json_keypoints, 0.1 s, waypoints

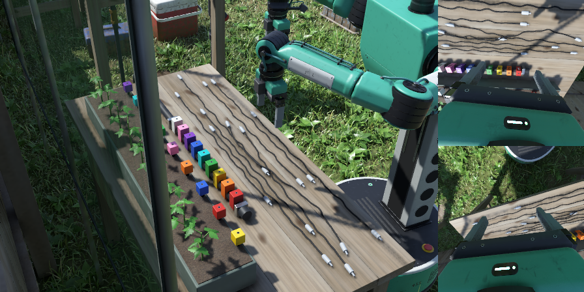R 430 -259 259, 0 0 -100, 0 100 0, 110. L 637 130 278, 0 0 -100, 0 100 0, 110. Base. Camera 1199 1246 1123, -27 -74 -61, -94 35 -1
{"right": {"points": [430.6, -259.2, 379.3, 430.2, -324.2, 259.2, 430.3, -194.2, 259.3]}, "left": {"points": [637.0, 129.8, 398.2, 636.6, 194.9, 278.3, 636.8, 64.9, 278.2]}, "base": [0.0, 0.0, 0.000]}

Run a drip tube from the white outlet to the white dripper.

{"right": {"points": [430.2, -259.5, 379.4, 430.0, -324.5, 259.4, 430.0, -194.5, 259.4]}, "left": {"points": [636.6, 129.8, 398.7, 636.4, 194.8, 278.7, 636.5, 64.8, 278.6]}, "base": [15.4, -22.3, 0.027]}
